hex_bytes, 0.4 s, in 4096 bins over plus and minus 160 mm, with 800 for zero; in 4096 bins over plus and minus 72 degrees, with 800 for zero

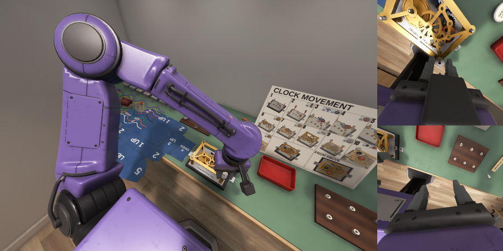R 379 223 60, 0 100 0, 100 0 -8, 62. L 127 446 183, 0 100 0, 100 0 -6, 31. Base. Head 32 46. Camera 538, 0 72 69, 100 0 0

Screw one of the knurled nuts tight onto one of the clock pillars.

8008008008008008005798037F58018008018D0FFF800800800800800
